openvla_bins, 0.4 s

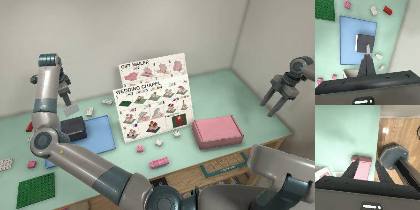R 543 20 1080, -24 72 65, 17 69 -71, 62. L -444 -12 1077, -5 61 79, -58 -66 48, 0. Base. Camera 987, -1 -72 -70

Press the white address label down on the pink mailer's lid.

128 128 128 128 128 128 124 219 141 108 135 134 140 0 128 128 128
